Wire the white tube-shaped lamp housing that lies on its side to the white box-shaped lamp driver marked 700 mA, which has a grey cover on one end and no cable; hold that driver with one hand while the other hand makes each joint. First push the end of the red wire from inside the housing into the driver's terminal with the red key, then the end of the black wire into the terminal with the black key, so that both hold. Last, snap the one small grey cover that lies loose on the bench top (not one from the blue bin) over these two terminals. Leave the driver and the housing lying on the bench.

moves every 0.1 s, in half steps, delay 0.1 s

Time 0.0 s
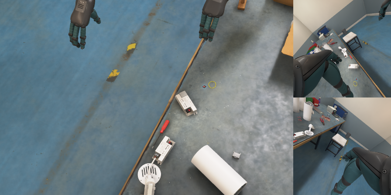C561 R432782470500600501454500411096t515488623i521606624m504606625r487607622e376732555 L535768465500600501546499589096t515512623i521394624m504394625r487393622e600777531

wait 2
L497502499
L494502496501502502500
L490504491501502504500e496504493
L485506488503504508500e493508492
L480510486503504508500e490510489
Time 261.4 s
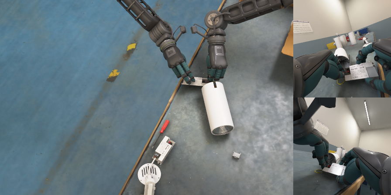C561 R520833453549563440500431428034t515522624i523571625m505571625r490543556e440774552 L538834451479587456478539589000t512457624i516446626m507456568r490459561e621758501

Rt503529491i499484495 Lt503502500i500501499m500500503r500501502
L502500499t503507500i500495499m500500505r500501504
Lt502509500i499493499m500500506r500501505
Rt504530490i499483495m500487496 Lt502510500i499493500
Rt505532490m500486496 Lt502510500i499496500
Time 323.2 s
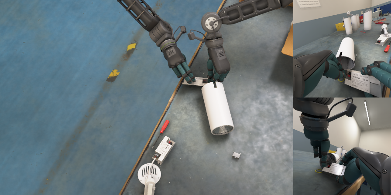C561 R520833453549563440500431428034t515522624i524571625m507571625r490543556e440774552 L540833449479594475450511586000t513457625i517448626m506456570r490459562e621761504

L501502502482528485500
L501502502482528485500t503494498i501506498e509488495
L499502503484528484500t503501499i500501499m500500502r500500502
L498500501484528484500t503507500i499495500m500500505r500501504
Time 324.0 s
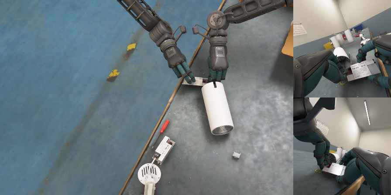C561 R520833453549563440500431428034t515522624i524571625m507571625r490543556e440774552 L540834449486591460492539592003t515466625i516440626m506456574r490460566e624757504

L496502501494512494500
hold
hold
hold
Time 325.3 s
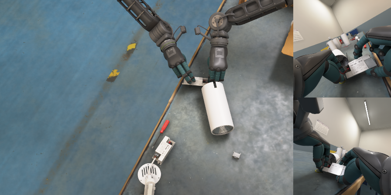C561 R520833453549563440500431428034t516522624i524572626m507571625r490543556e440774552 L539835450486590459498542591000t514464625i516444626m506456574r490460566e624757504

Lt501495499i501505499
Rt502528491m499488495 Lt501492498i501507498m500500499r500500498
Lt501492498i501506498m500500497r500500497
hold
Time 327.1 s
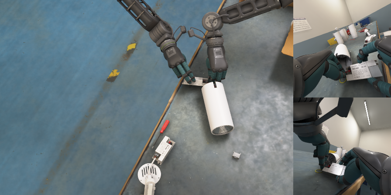C561 R520833453549563440500431428034t516522624i524571626m507571625r490543556e440774552 L540834449490594467471529591000t515458625i517448625m506456568r490459561e620761503

Rt502528491 L502498499515470506500
L500498500515470506500
Rt502529491 L500500500515472506500
L500500500515472508500
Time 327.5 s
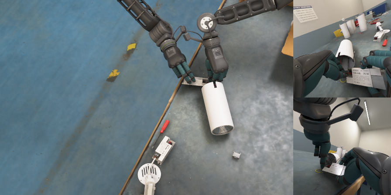C561 R520833453549563440500431428034t516522624i523571625m506571625r490543556e440774552 L541834449493597475451518585000t515459625i517448625m506456568r490459560e615764503

L499500498513470508500
L499500498513470506500e477512495
L498500501512478504500
L500498500507488502500
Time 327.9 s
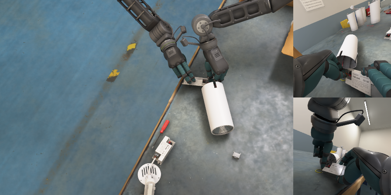C561 R520833453549563440500431428034t516522624i523572625m506571625r490543556e440774552 L540834449492598482436509576000t515459625i517448625m506456568r490459560e612767503

hold
L500500500
hold
hold
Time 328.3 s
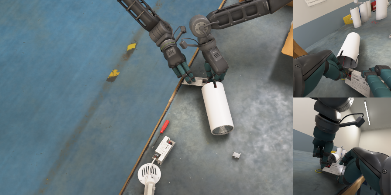C561 R520833453549563440500431428034t516522624i523572625m506571625r490543556e440774552 L540834450492598484432506573000t515459625i517448625m506456568r490459560e611767502

hold
L499498498
hold
L501498497
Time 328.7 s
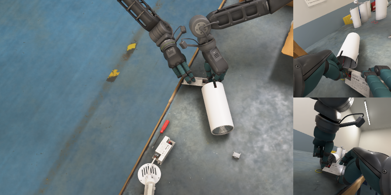C561 R520833453549563440500431428034t516522624i523572625m506571625r490543556e440774552 L540834449492598484432506573000t515459625i517448625m506456568r490459560e611767502

L497498499
L473496501
L453494503
L467496503
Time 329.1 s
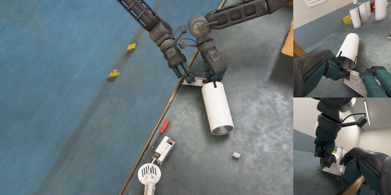C561 R519833453548563439500431428034t515522624i523571625m506571625r490543556e440774552 L537833449493598484432507573000t513457624i516443627m506456568r490459560e607769502

Rt502530490i499485496 L497500503
L518504502t503498499i502512496
L520504502t503497499i502512497m500500499
Rt504531490i498484496m500486495 L511502501t502495498m500500498r500499499
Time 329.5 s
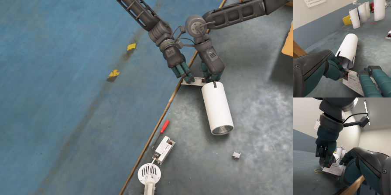C561 R520833453549563439500431428034t514522624i524571625m506571625r490543556e440774552 L538833449493598484432507573000t514457624i517446626m506456568r490459560e609768502

Lt502495498
Lt501496499i500506498
Lm500500501
Lr500500501
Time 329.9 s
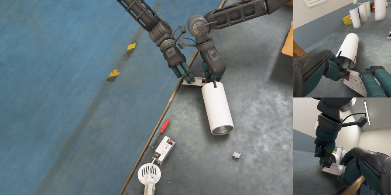C561 R520833453549563440500431428034t514522624i523571625m507571625r490543556e440774552 L538833449492598484432506573000t514458624i517449625m507456566r490458559e609768502

Lt502494499i501505499
hold
hold
L504500499i501506498
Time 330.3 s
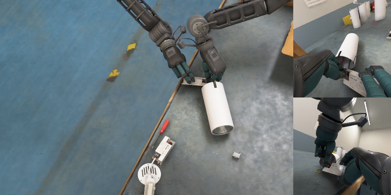C561 R520833453549563440500431428034t515522624i523571625m507571625r490543556e440774552 L538833449492598484432506573000t514457625i517449625m506456568r490458560e609768502

L508500499
L512500498
L510500499t502494498
L506500500
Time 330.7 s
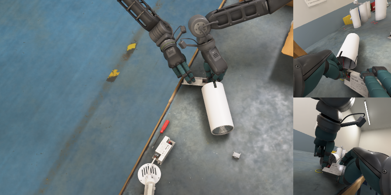C561 R520833453549563440500431428034t515522624i523571625m507571625r490543556e440774552 L540833449492598484432506573000t513458625i517448626m506456568r490458560e610768503

hold
hold
L502502499
hold
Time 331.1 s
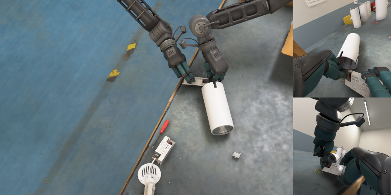C561 R520833453549563440500431428034t515522624i523571625m507571625r490543556e440774552 L540833449492598484432506573000t513459625i517449626m506456568r490458560e611767503

hold
hold
L503494503492514503500
L504490507485526505500e541472503
L508488510481534506500
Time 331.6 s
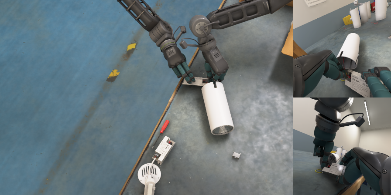C561 R520833453549563440500431428034t515522624i523571625m507571625r490543556e440774552 L540833449490598482436508577000t513459625i517449626m506456568r490458560e615765503

L506488506481534506500m500500501
L504490505481534506500t502497499i500503499m500500502r500501502
L504494505481534506500t502503500i499496500m500500505r500501504
L503498503481534506500t502507500i499492500m500500506r500501505
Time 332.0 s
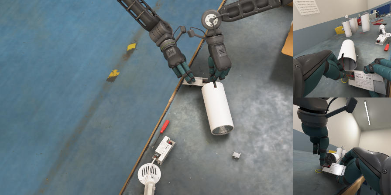C561 R520833453549563440500431428034t515522624i523571625m507571625r490543556e440774552 L541831450482595474453515587000t513459625i517448626m506456568r490458561e622760504

L504500501481534506500t502507500i499492500r500501504
L504500501481534506500
L503502501481534506500
L503502501481534506500
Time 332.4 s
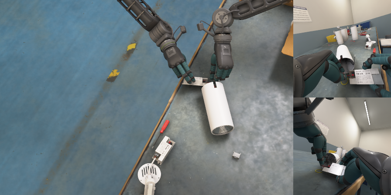C561 R520833453549563440500431428034t515522624i523571625m507571625r490543556e440774552 L542830451469589467476526594002t515466625i516441626m506456574r490460566e630752507

L503502501481532506500
L504502501489520504500
hold
hold
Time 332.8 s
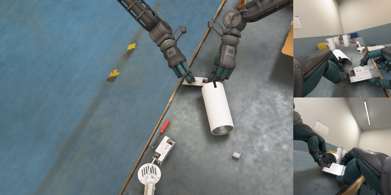C561 R520833453549563440500431428034t515522624i523571625m507571625r490543556e440774552 L542831451460585465492535593003t515466625i516440626m506456574r490460566e633750508

hold
hold
L502500499509492508500
L503498501520484514500e502490493
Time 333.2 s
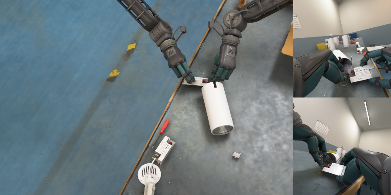C561 R520833453549563440500431428034t515522624i523571625m507571625r490543556e440774552 L542831451459585466490533594003t515466625i516440626m506456574r490460566e633750508

L504498501525480519500
L504498501525480517500
L505502503527480516500
L505502503527478516500
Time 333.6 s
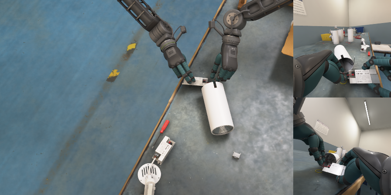C561 R520833453549563440500431428034t515522624i523571625m507571625r490543556e440774552 L542830452454585473475517595003t515466625i516440626m506456574r490460566e633748507

L504500499525478519500
L504500499525480519500
L504502499525480517500
L504502499527480516500
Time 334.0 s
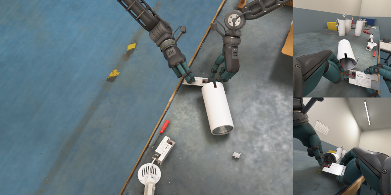C561 R520833453549563440500431428034t515522624i523571625m507571625r490543556e440774552 L543830452446582482459493591003t515466625i516440626m506456574r490460566e634746506

L504502499527480516500
L504502499525480519500
L504502499525478517500
L503504497525478517500
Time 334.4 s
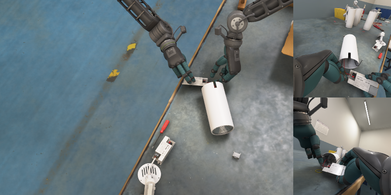C561 R520833453549563440500431428034t515522624i523571625m507571625r490543556e440774552 L543831452439578488448471580003t515466625i516440626m506456574r490460566e635745506

L503504497527480516500
L503504497527480518500
L503502495525480519500e501486489
L503506495525480517500
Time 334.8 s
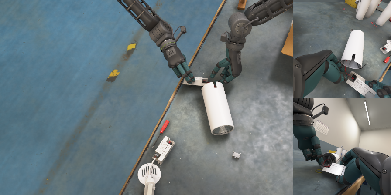C561 R520833453549563440500431428034t515522624i523571625m507571625r490543556e440774552 L544831451432573492442454567003t515466625i516440626m506456574r490460566e635743505

L503506495525480517500
L501506497527480516500
L501506497527480516500
L501504496525480519500
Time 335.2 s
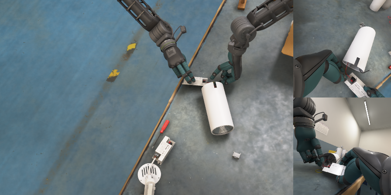C561 R520833453549563440500431428034t515522624i523571625m507571625r490543556e440774552 L544832450424565494440434546003t515466625i516440626m506456574r490460566e634742503

L501506496525480519500
L501506496525480517500
L501504497516488509500
hold
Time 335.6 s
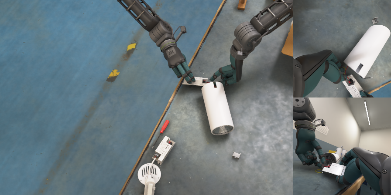C561 R520833453549563440500431428034t515522624i523571625m507571625r490543556e440774552 L544833449418557493443422527003t515466625i516440626m506456574r490460566e634742503

hold
L500500500500500500500
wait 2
L494504500502498499500
L488508502
L484508501502498499500
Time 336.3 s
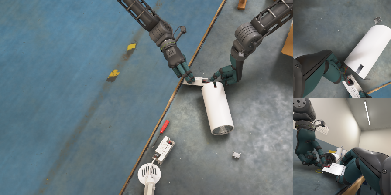C561 R520833453549563440500431428034t515522624i523571625m507571625r490543556e440774552 L543833449418557493443422526003t515466625i516440626m506456574r490460566e633743503

L484506501
L489502499
hold
hold
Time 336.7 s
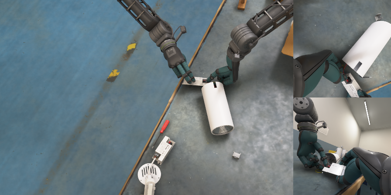C561 R520833453549563440500431428034t515522624i523571625m507571625r490543556e440774552 L541834450419558493443422525003t515466625i516440626m506456574r490460566e632745502

hold
hold
hold
Rt504531490i499484496m498486496
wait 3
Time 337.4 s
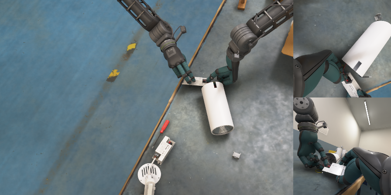C561 R520833453549563440500431428034t515522624i523571625m505571625r490543556e440774552 L541834450419558493443422525003t515466625i516440626m506456574r490460566e632745502

Rt503530490i499485496m500487495 Lt500493500i501506500
Rt503529491
Lt500493500i501506500
Lt500498499i501507499
